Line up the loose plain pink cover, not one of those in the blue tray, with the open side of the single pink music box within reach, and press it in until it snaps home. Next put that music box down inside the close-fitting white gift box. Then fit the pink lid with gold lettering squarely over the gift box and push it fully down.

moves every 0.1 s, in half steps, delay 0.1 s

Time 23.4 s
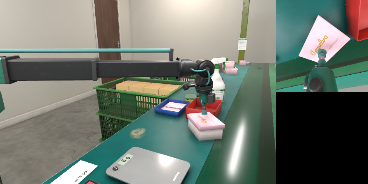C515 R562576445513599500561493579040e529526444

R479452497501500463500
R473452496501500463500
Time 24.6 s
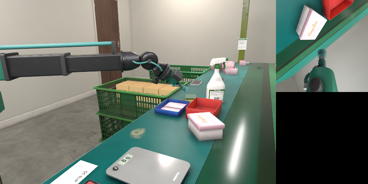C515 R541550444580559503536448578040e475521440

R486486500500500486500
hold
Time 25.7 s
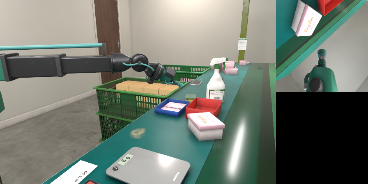C515 R538548444585552503531445577040e472522440

done
